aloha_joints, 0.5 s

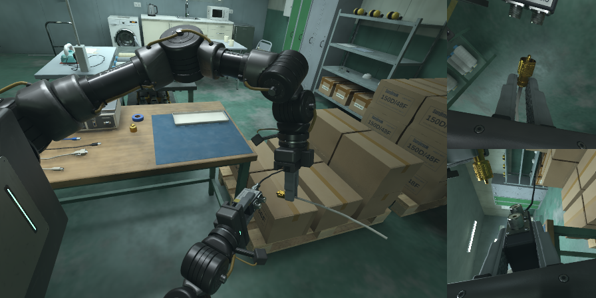R joints 19 -7 -43 107 3 -37 -104, 556 138 141, 76 65 -2, 21 -27 -94, 30. L joints 111 17 -108 70 -63 37 100, 631 90 204, -1 -41 -91, 80 55 -25, 13. Torso joints 707. Camera 335 -206 587, 29 77 -58, 95 -30 8
[1.938, 0.293, -1.889, 1.230, -1.096, 0.638, 1.741, 0.12, 0.326, -0.121, -0.751, 1.864, 0.044, -0.640, -1.808, 0.27, 0.707]

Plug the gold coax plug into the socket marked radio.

[1.879, 0.363, -1.852, 1.357, -1.057, 0.534, 1.764, 0.00, 0.326, -0.119, -0.750, 1.865, 0.043, -0.637, -1.807, 0.00, 0.707]
